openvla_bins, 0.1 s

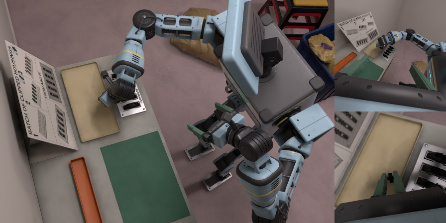R -278 -65 1632, -52 9 85, 56 -71 43, 18. L 120 17 1194, -61 -37 70, 75 -56 35, 110. Base. Camera 1515, 13 -43 -89

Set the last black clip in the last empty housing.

129 126 125 128 127 126 28 128 128 128 128 128 128 255 128 128 128
